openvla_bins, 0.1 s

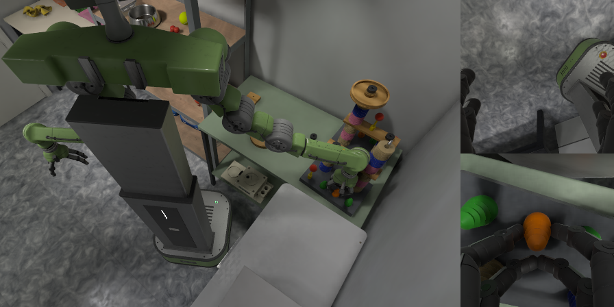R 481 157 1239, 4 54 84, -91 -32 25, 24, tips 18 -20 147, 18 20 146, -18 5 142, -18 -6 142. L -755 56 1301, 3 54 84, 91 -36 19, 126, tips 18 74 147, 18 -74 147, -18 -74 147, -18 74 147. Base. Camera 1942, -3 -54 -84

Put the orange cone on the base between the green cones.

128 129 130 128 127 129 17 128 131 125 128 124 123 128 124 124 128 132 124 128 128 128 128 128 128 255 128 128 128 128 128 128 128 128 128 128 128 128 128 128 128
